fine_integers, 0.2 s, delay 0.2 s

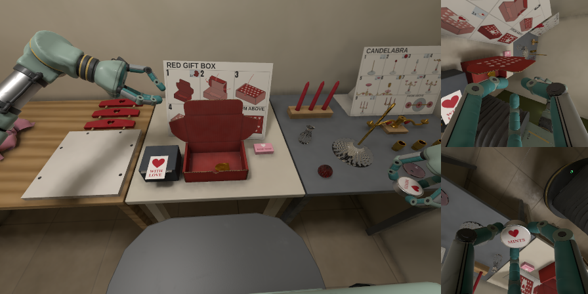R 284 -471 179, 10 -3 -99, -7 100 -4, 47, tips 0 -30 147, 29 17 146, -27 16 146. L 558 148 275, 4 -87 -50, 50 -41 76, 27, tips 0 22 147, 18 -11 146, -18 -11 146. Base. Camera 102 -4 561, 66 -4 -75, -6 -100 0
28429,-47072,17936,-1037,30364,-544,4738,0,-3004,14651,2870,1719,14607,-2734,1581,14611,55846,14830,27534,20239,5715,-2748,2671,0,2153,14662,1836,-1076,14617,-1835,-1070,14610,0,0,0

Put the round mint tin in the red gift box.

28449,-47173,17918,-1038,30376,-532,3268,0,-1237,13997,715,376,13745,-641,347,13675,55897,14744,27517,20252,5728,-2739,2696,0,2150,14666,1862,-1102,14629,-1861,-1097,14623,-5,570,-253
